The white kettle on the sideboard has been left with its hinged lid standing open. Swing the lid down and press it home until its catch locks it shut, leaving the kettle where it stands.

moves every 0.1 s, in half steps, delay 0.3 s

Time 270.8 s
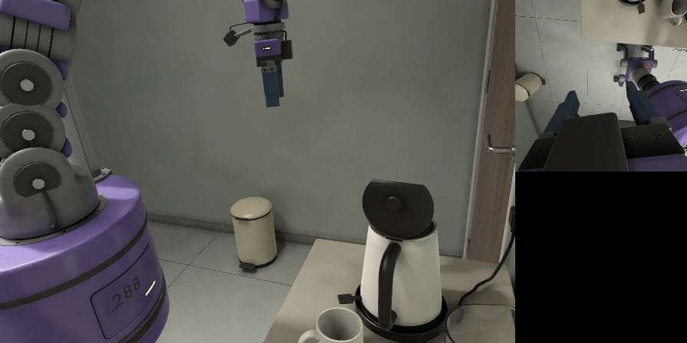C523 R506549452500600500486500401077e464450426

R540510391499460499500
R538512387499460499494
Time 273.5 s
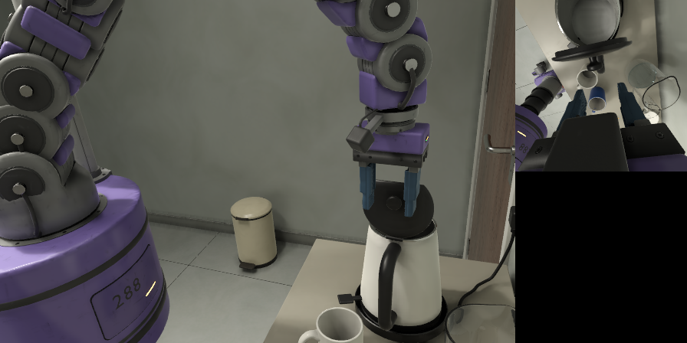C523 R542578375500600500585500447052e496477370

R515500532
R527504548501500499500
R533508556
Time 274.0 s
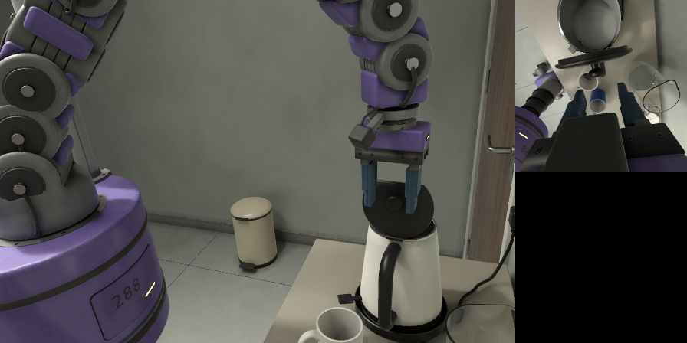C523 R544579379500600500585500447052e498478373

R532528555
R530534548
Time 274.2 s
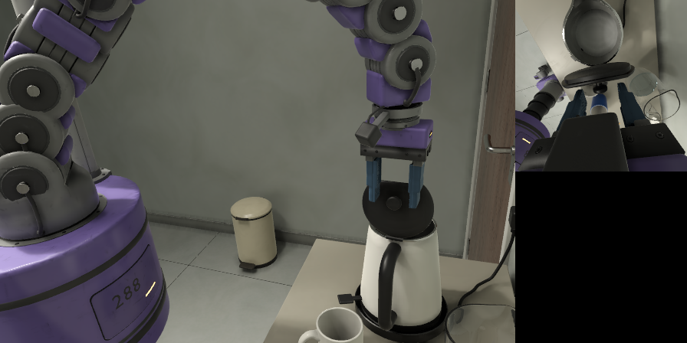C523 R548580385500600500585500447052e501480379

R521540537
R516538525
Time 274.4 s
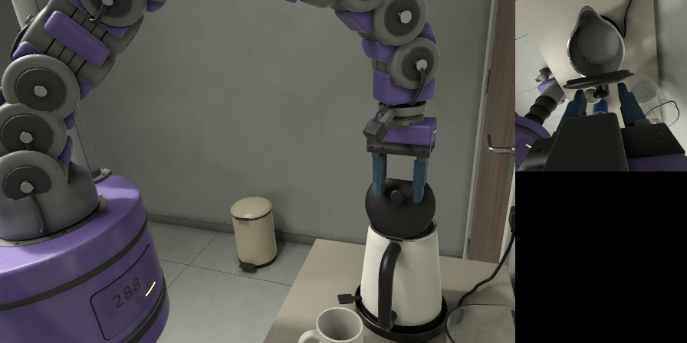C523 R552582392499600500585501447052e504483386

R511534515
R505532510
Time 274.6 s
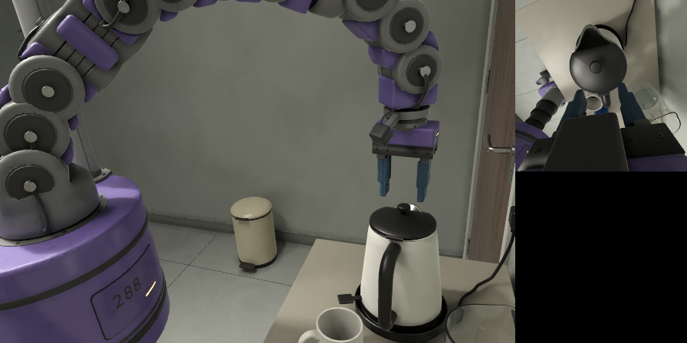C523 R555585396500600500585500447052e507487391

R500524506
R499516504
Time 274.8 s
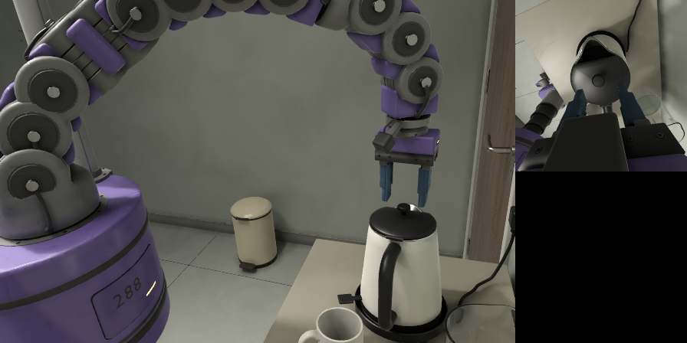C523 R557589400499600500585501447052e510491394

R499512501
R499510501
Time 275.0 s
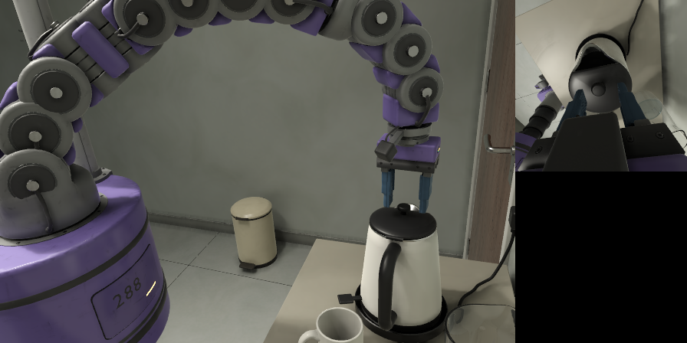C523 R559595402500600500585500447052e511494396

R497506500
R497504500
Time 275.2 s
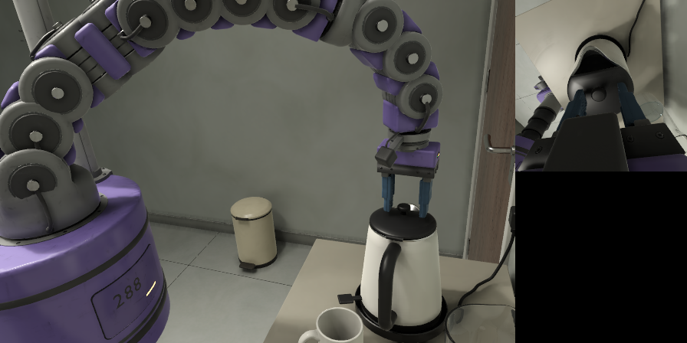C523 R559597402500600500585500447052e511496397

R497504497
R497506497
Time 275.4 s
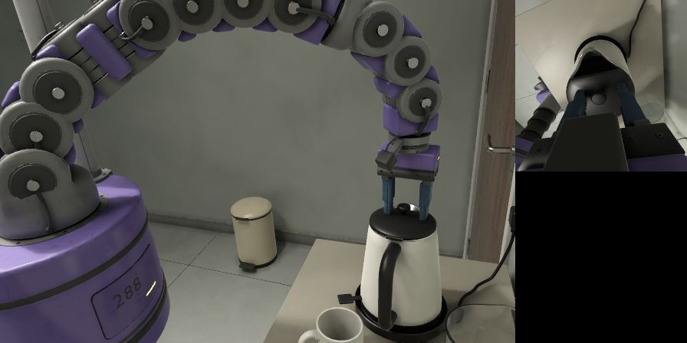C523 R559598402500600500585500447052e512497397

hold
hold
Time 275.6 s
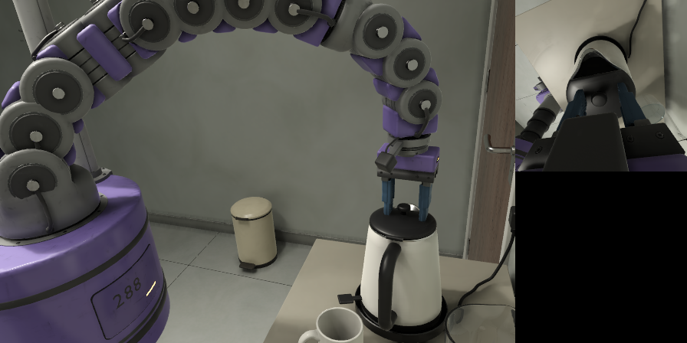C523 R559599403500600500585500447052e512497397

hold
hold
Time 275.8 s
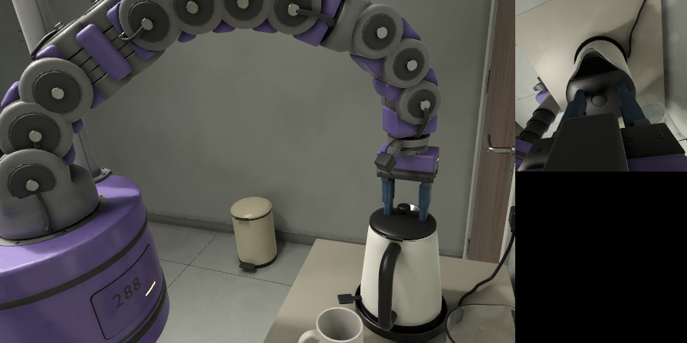C523 R559599403501600500585499447052e512498397

hold
R497490497
R496472499500500500522
R493446499
R489428498500500500539
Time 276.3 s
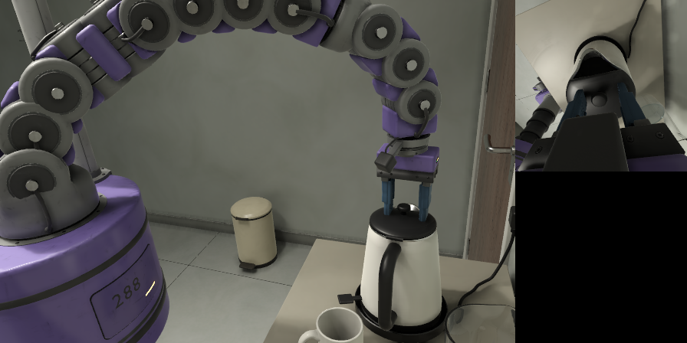C523 R559599403501600500585499447052e512498397

R483420495
R478420494
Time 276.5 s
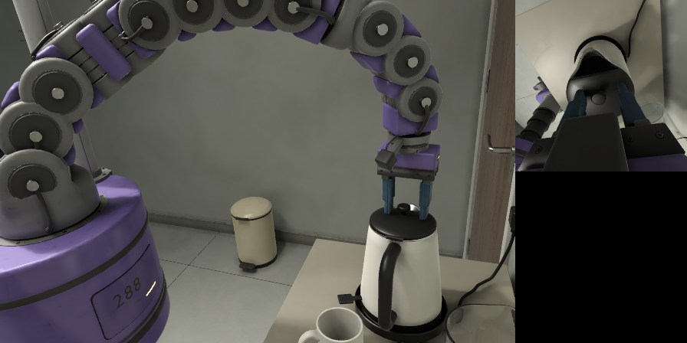C523 R559597402501600500585499447055e511496397

R471426496
R467438495
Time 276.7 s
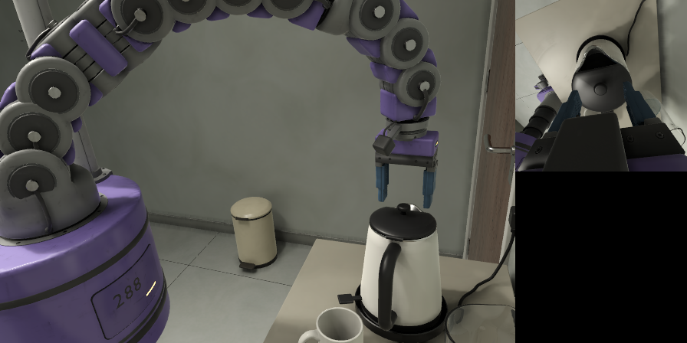C523 R559590403501600500585499447073e509490396

R470456495
R477468496
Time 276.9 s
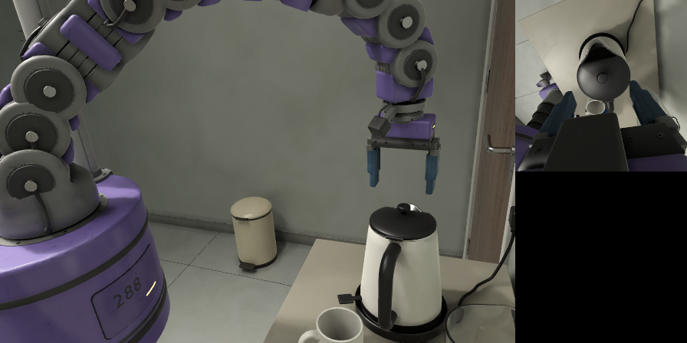C523 R557584402501600500585499447087e506484394

R486484498
hold
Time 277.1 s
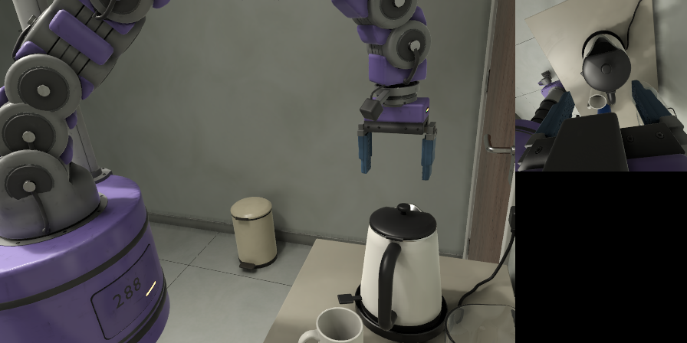C523 R553575402501600500585499447094e503478393

hold
R497496497
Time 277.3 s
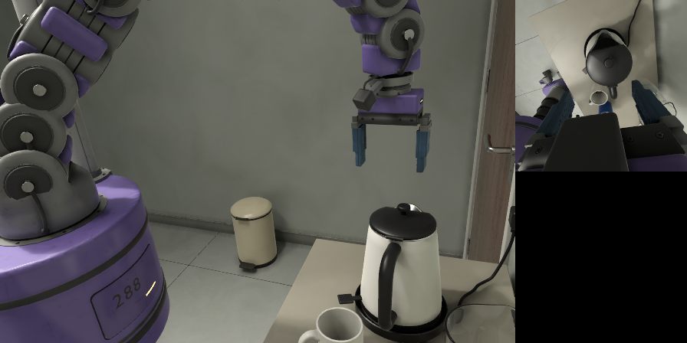C523 R551572402501600500585499447094e501475392

hold
hold
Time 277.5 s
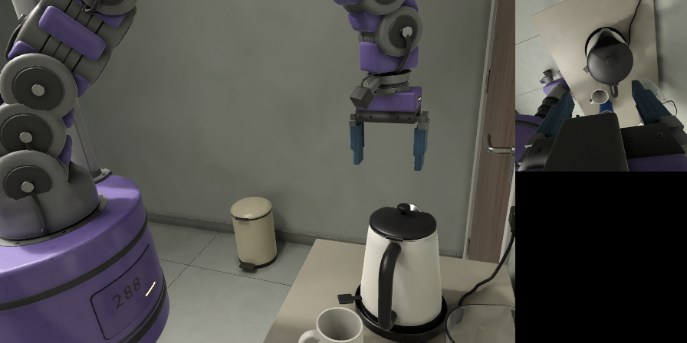C523 R550571402501600500585499447094e500474392

hold
hold
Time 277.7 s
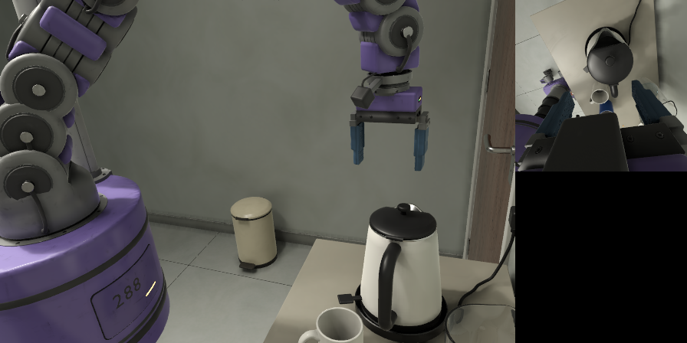C523 R550571402501600500585499447094e501474392

hold
hold
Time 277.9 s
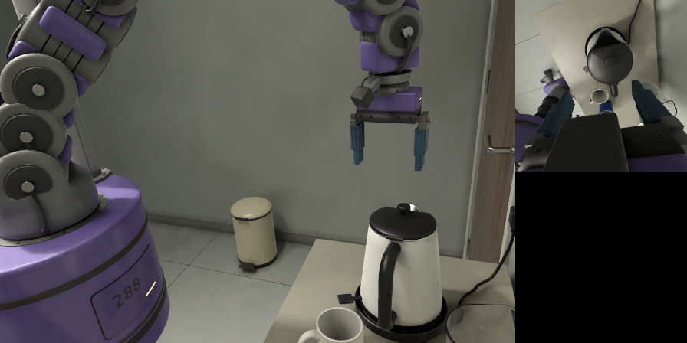C523 R550571401501600500585499447094e501474392

hold
hold
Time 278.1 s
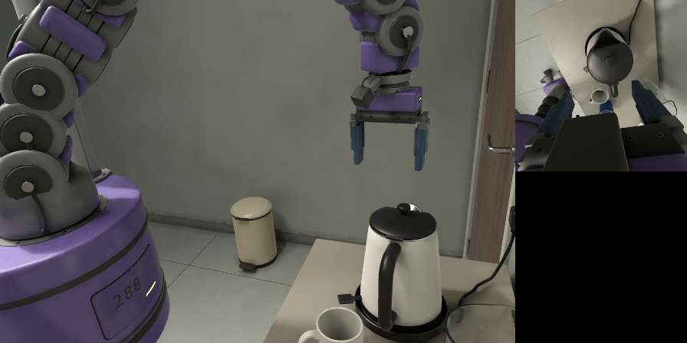C523 R550571402500600500585499447094e501474392

hold
hold
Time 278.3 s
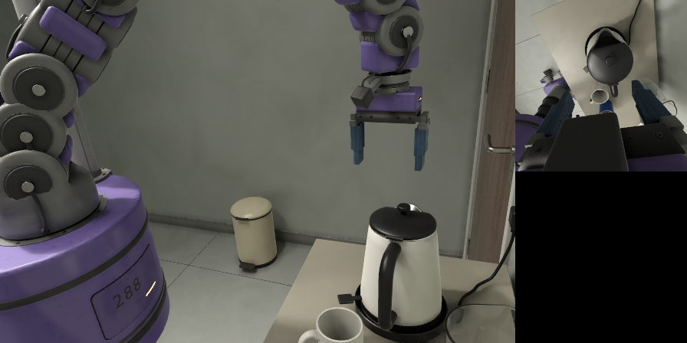C523 R550571402500600500585499447094e501474392

hold
